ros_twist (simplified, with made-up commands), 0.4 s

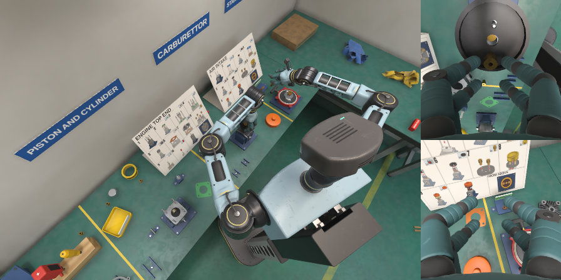R 602 -379 252, 74 7 -67, 9 -100 0, 32, tips 19 -24 131, 19 24 131, -19 24 131, -19 -24 131. L 448 -86 193, -5 11 -99, -91 -42 0, 25, tips 18 21 131, 19 -21 131, -19 -21 131, -19 20 131. Base. Camera 56 337 1144, 38 -22 -90, -49 -87 0

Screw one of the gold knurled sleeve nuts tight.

right_twist: {linear: {x: 0.000, y: 0.000, z: 0.000}, angular: {x: 0.00, y: 0.00, z: 0.00}}
right_gripper: {position: 0.032}
right_thumb: {thumb_x: 0.000, thumb_y: 0.000, thumb_z: 0.000}
right_index: {index_x: 0.000, index_y: 0.000, index_z: 0.000}
right_middle: {middle_x: 0.000, middle_y: 0.000, middle_z: 0.000}
right_ring: {ring_x: 0.000, ring_y: 0.000, ring_z: 0.000}
left_twist: {linear: {x: -0.019, y: -0.032, z: -0.002}, angular: {x: 0.00, y: 0.00, z: 2.08}}
left_gripper: {position: 0.026}
left_thumb: {thumb_x: 0.000, thumb_y: 0.000, thumb_z: 0.000}
left_index: {index_x: 0.000, index_y: 0.000, index_z: 0.000}
left_middle: {middle_x: 0.000, middle_y: 0.000, middle_z: 0.000}
left_ring: {ring_x: 0.000, ring_y: 0.000, ring_z: 0.000}
cmd_vel: {linear: {x: 0.000, y: 0.000}, angular: {z: 0.000}}
